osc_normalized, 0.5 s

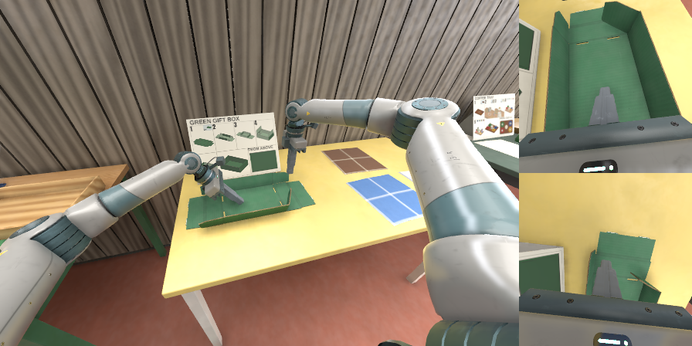R 696 -342 90, -1 1 -100, -100 6 1, 0. L 651 -103 19, -4 -60 -80, -100 7 0, 0. Base. Head -17 35. Camera 137 -27 519, 78 -24 -58, -30 -95 0

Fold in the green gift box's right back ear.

[0.323, 0.028, -0.143, 0.000, 0.000, 0.000, 1.00, 0.001, 0.002, 0.000, 0.000, 0.000, 0.000, 1.00, 0.000, 0.000, 0.000, 0.000, 0.000]
